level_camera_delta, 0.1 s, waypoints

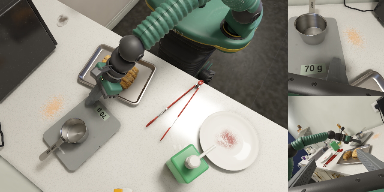R -144 480 728, 26 7 -96, -90 37 -21, 110. L -178 653 260, -58 76 -30, -46 0 89, 0. Camera 1598, 1 92 39, 100 -2 0

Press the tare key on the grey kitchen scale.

R498501498500500500500 L500491500501500498500
